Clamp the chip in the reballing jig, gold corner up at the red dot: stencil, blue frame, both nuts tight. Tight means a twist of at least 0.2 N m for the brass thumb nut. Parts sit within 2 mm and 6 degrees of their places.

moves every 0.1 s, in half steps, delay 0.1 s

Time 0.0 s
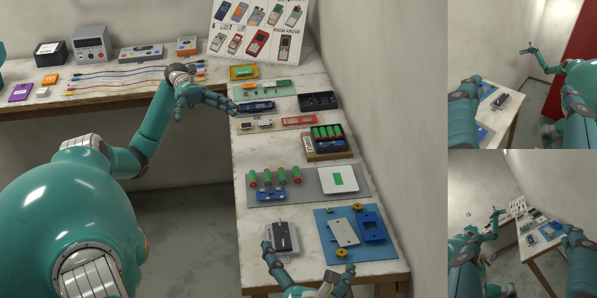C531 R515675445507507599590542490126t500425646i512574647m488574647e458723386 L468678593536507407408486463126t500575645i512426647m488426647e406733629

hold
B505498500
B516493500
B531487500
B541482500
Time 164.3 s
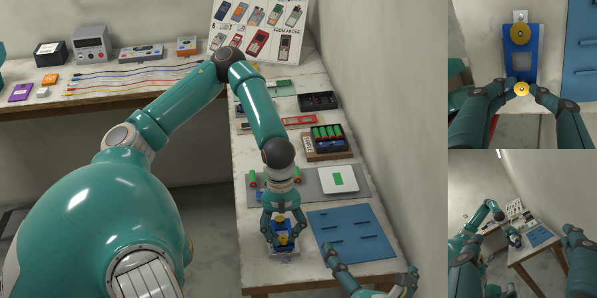C531 R540675440507507599590542490126t500425646i512574647m488574647e483723382 L510733531500600500599500484018t500519646i512483647m488484646e486648598

L499500499499612499500
L499500499499612499500e503514506
L497500500500614497500
L497500500500612497500
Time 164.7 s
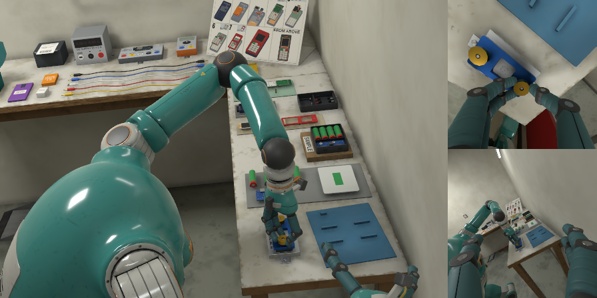C531 R540675440507507599590542490126t500425646i512574647m488574647e483723382 L509733531500600500544500410018t500519646i512483647m488484646e487653600

L497500500499612499500e502514504
L497500500499614499500
L497498500500614497500
L499500501500612497500e502512504
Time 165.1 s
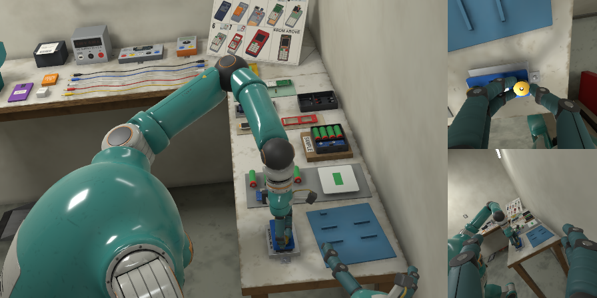C531 R540675440507507599590542491126t500425646i512574647m488574647e483723382 L509733531500600499472499404018t500518646i512483647m488484646e487655601

L499500501500612500500
L499500501500612500500
L499500501499614499500e500512506
L499500501499614499500
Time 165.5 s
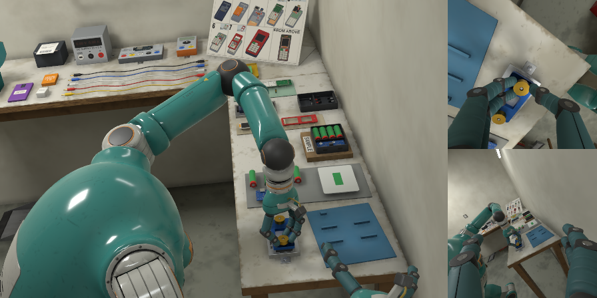C531 R540675440507507599590542490126t500425646i512574647m488574647e483723382 L509733531499600500410499457018t500518645i512483647m488484646e488659602

L499500501499612499500
L499500501499612499500e500512506
L500500503499614499500
L500500503499614499500e499506504
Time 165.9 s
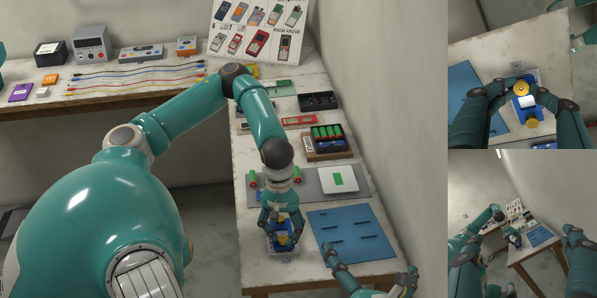C531 R540675440507507599590542491126t500425646i512574647m488574647e483723382 L509733531500600500413500549018t500518645i512483647m488484647e488662603

L501500501499604499500t500491497m500506498
L500498500501566499500
hold
L500500500500504500500
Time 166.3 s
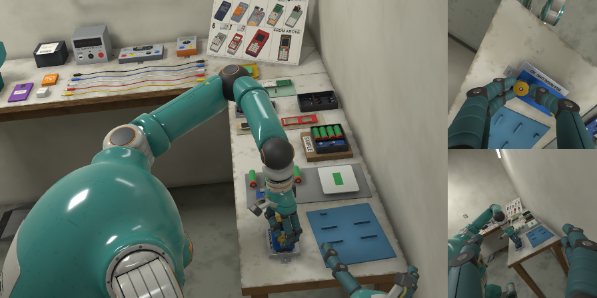C531 R540675440507507599590542491126t500425646i512574647m488574647e483723382 L509733532500600500447500585018t500518645i512483647m488484647e488663603

hold
hold
L500500500500498500500t500493498i500506498m500505498
L500498500500492500500t500498499i500502499m500502499
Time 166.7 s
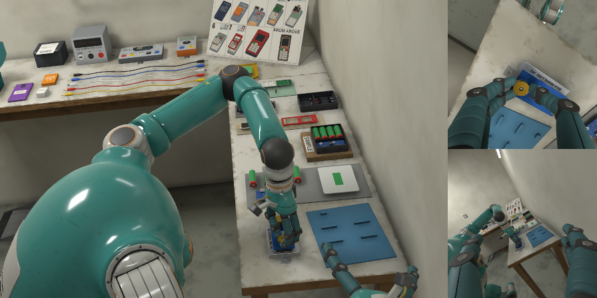C531 R540675440507507599590542490126t500425646i512574647m488574647e483723382 L509733532500600500447500585018t500518645i512483647m488484647e488663603

L500498500500480500500t500501500i500499500m500499500
L500500500500462500500t500502500i500498500m500498500
L499500499501432501500t500502500i500497500m500497500
L499500499501404501500m500498500e500486494
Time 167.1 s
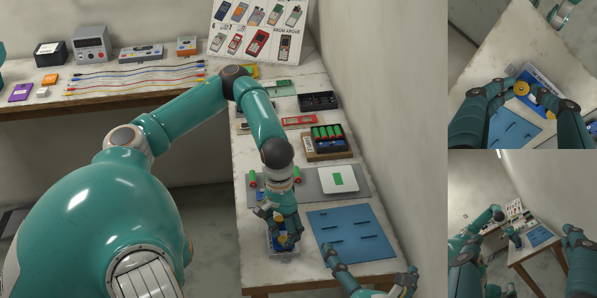C531 R540675440507507599590542491126t500425646i512574647m488574647e483723382 L509733532500600500430500571022t500520646i512481647m488481647e488663603

L500500500501390501500
L500500500499388501500
L499500499499386501500e497486497
L499500499501386501500
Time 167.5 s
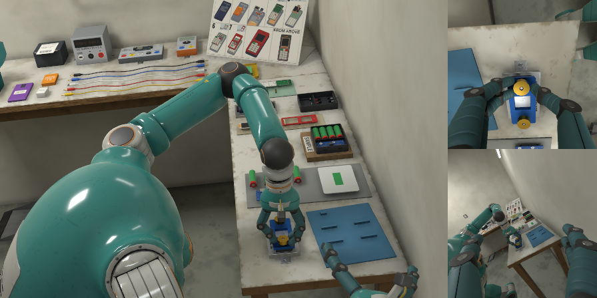C531 R540675440507507599590542491126t500425646i512574647m488574647e483723382 L509734531500600499400500498024t500521646i512479647m488480647e488661603

L500500497501388501500
L501500499500388503500e498488496
L503498500500388503500
L503500500501388501500
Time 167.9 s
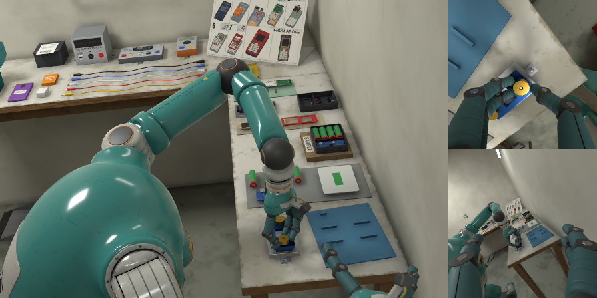C531 R540675440507507599590542491126t500425646i512574647m488574647e483723382 L509733531499600500444499417024t500521646i512479647m488480647e487657601

L500500500501388501500e497482494
L500500500501386501500
L501498499501386501500
L503500500501388501500e497482494
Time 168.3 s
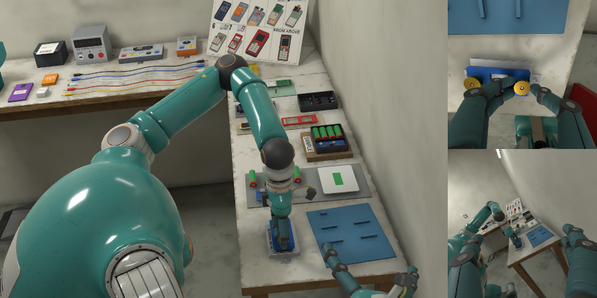C531 R540675440507507599590542491126t500425646i512574647m488574647e483723382 L509733531499600500525500403025t500521646i512479647m488480647e487654600

L501500501501388501500
L500500500501388501500
L500500500500386503500e495480493
L501500501499386501500
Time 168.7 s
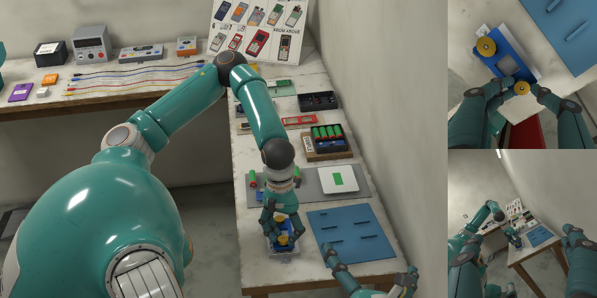C531 R540675440507507599590542491126t500425646i512574647m488574647e483723382 L509733531499600500589501455025t500521646i512479647m488480647e486650599

L500500503501388501500
L499500501501388501500
L500500500501388501500e495478490
L500500500500388503500
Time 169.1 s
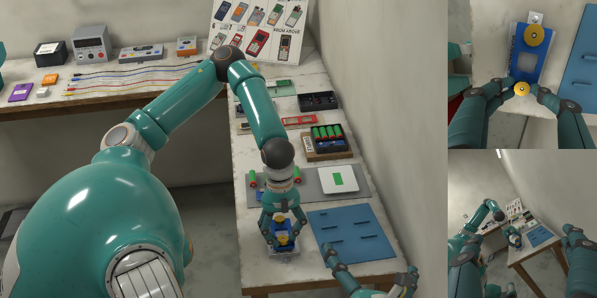C531 R540675440507507599590542491126t500425646i512574647m488574647e483723382 L509733531500600500593500537025t500521646i512479647m488480647e485646597

L500498500500386503500
L499500501501386501500e494476486
L499500501501388501500
L499500499500396503500
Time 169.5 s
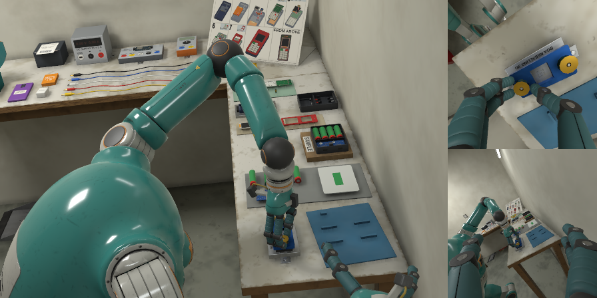C531 R540675440507507599590542491126t500425646i512574647m488574647e483723382 L509733532500600500534500594025t500521646i512479647m488480647e484641594

L500500500499434501500
L500500500500476500500
hold
hold
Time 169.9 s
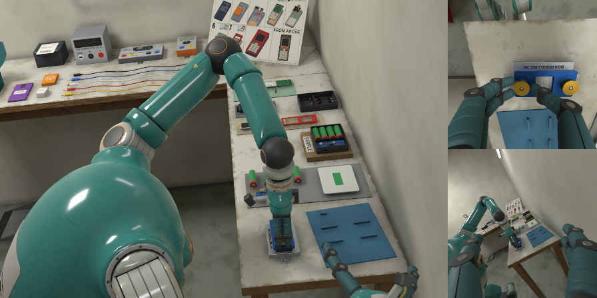C531 R540675440507507599590542491126t500425646i512574647m488574647e483723382 L509733532500600500505500600025t500521646i512479647m488480647e483640594

L500500500500502500500t500495500i500505500m500504500
L500500500500504500500t500494500m500505500
L500500500500504500500t500499500i500506500m500505500
L500500500500506500500i500506500m500501500
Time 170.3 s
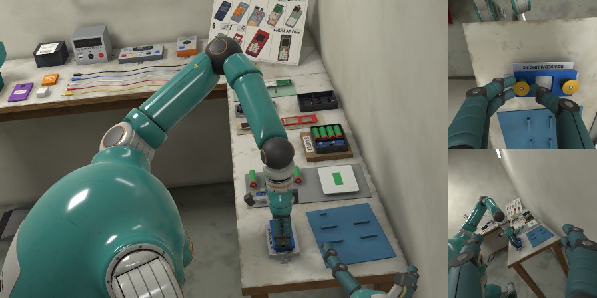C531 R540675440507507599590542490126t500425646i512574647m488574647e483723382 L509733532500600500507500600020t500520647i512483647m488482647e483640594

L500500500500518500500t500495498i500502499m500502499
L500500500500536500500t500490497i500503498m500504498
L501500501499568499500t500487496i500505497m500507498e503510506
L501500499499598499500i500507497m500507498
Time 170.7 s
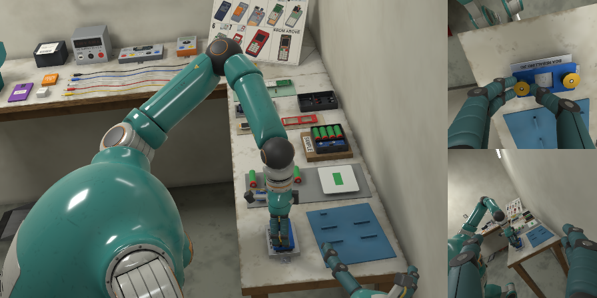C531 R540675440507507599590542490126t500425646i512574647m488574647e483723382 L509733532499600500527500596019t500519646i512483647m488483647e484641594

L501500499500610497500
L500500497500612497500
L500500497499612499500e505520510
L500500497499614499500
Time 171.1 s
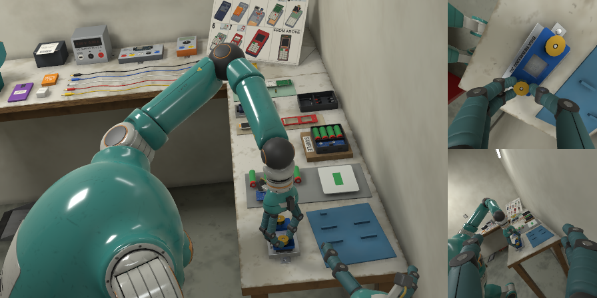C531 R541675440507507599590542490126t500425646i512574647m488574647e483723382 L510733532499600500593501537018t500518646i512483646m488484647e485646597

L499500499500614497500
L499500499500612497500e503514506
L499500499499612499500
L499500499499612499500
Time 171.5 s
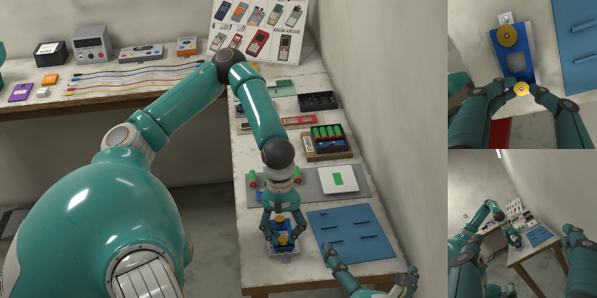C531 R541675440507507599590542490126t500425646i512574647m488574647e483723382 L510733531500600500593500464018t500518646i512483646m488484647e486649598

L497500500500614497500e503514506
L497500500500614497500
L497500500500612500500
L497500500500612500500e503516506
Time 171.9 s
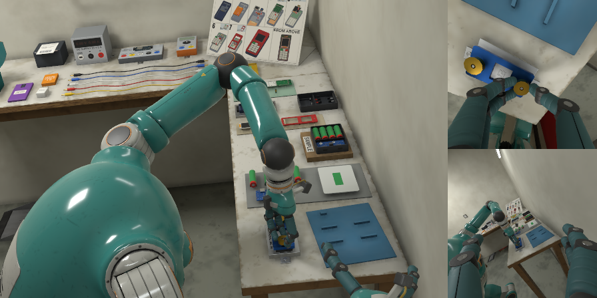C531 R540675440507507599590542490126t500425646i512574647m488574647e483723382 L509733531499600500525500403018t500518646i512483646m488484647e487654600

L497500500500614497500
L497500500500614497500e500508506
L499500501499612499500
L499500501499612499500
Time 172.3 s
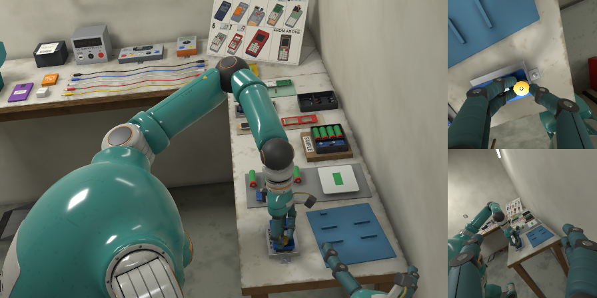C531 R540675440507507599590542491126t500425646i512574647m488574647e483723382 L509733531500600500443500417018t500518646i512483646m488484647e487657601

L499500501499612499500e500512506
L499500501499614499500
L499500501500614497500
L500500503500612497500e500512506
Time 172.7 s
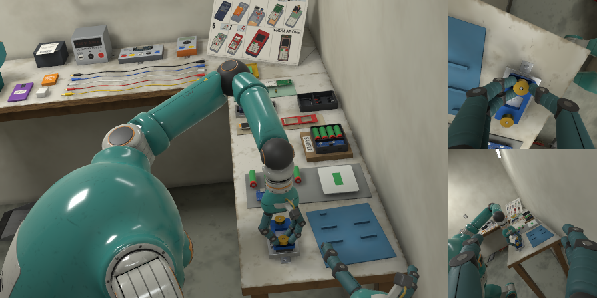C531 R540675440507507599590542491126t500425646i512574647m488574647e483723382 L509733531500600500403500478018t500518646i512483646m488484647e488659602

L500500503500612500500t500491497i500507498m500505498
L500500503500614500500t500493497i500506498m500504498e501510501
L501500501499614499500t500492497m500505498
L500500500499604499500
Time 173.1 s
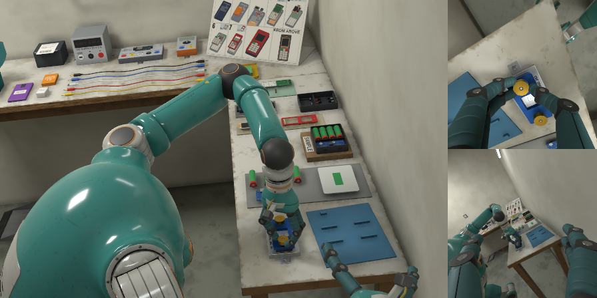C531 R540675440507507599590542491126t500425646i512574647m488574647e483723382 L509733531499600500419500558018t500518646i512482647m488483646e488662603

L500500500499566499500e500502500
L500500500500524500500
hold
hold
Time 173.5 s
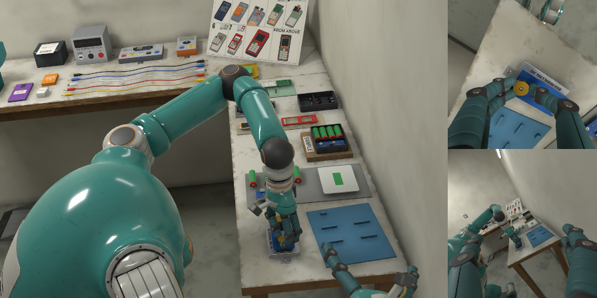C531 R540675440507507599590542491126t500425646i512574647m488574647e483723382 L509733532499600500448500585018t500518646i512482647m488483646e488663603

L500498500500498500500t500496499i500503499m500502499
L500498500500494500500t500499500i500501500m500501500
L500500500500480500500t500502500i500499500m500499500
L500500500500462500500t500503500i500497500m500497500
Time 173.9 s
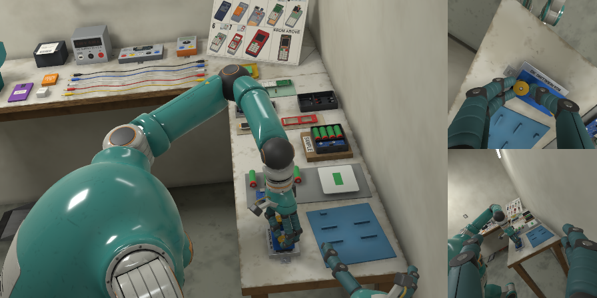C531 R540675440507507599590542491126t500425646i512574647m488574647e483723382 L509733532499600500442500581020t500519646i512482647m488482647e488663603

L499500499500430500500
L499500499501402501500
L500500500501390501500e498484496
L500500500501388501500t500501500
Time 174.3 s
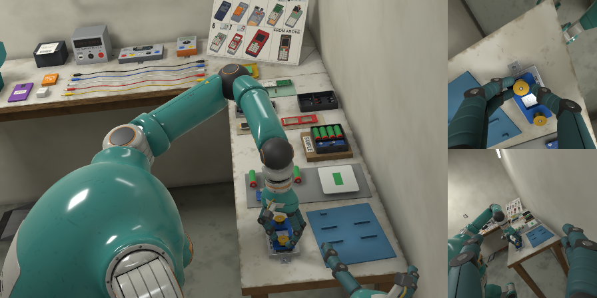C531 R540675440507507599590542491126t500425646i512574647m488574647e483723382 L509733531500600500404500529025t500521646i512479647m488480647e488661603

L499500499500388503500
L500500497500388503500t500500499i500501500e500488494
L501500499501386501500
L501500499500386500500
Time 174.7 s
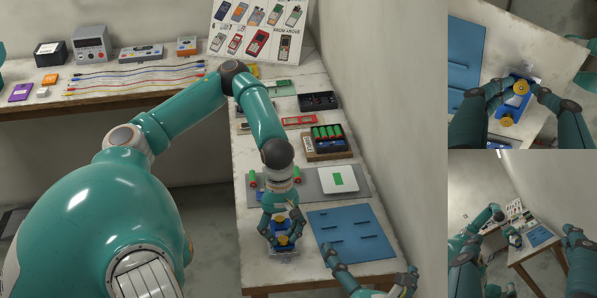C531 R540675440507507599590542491126t500425646i512574647m488574647e483723382 L509733531499600500415499447025t500522646i512479647m488480647e488659602

L500500500500388500500e496484499
L500500500501388501500
L501498499500388503500
L501500499500388503500e498484493
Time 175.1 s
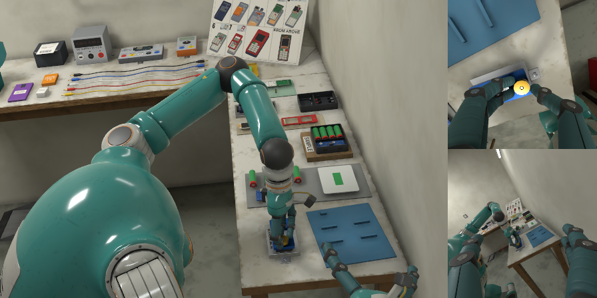C531 R540675440507507599590542491126t500425646i512574647m488574647e483723382 L509733531500600500473500404024t500521645i512480647m488480647e487656601

L501500501501386501500
L501500501501386501500
L500500500500388503500e497484494
L501500501501388501500
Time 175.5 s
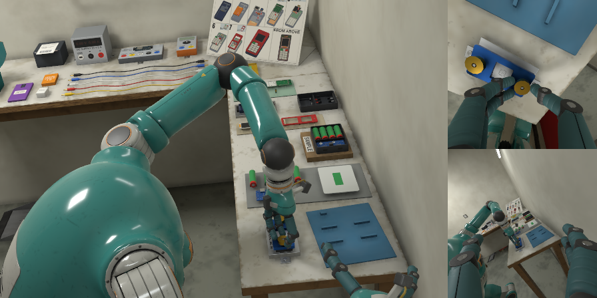C531 R540675440507507599590542491126t500425646i512574647m488574647e483723382 L509733531499600500554500416025t500522645i512480647m488480647e487653600

L501500501501388501500
L500500500500386503500e495482493
L500498500501386501500
L500500500501388501500
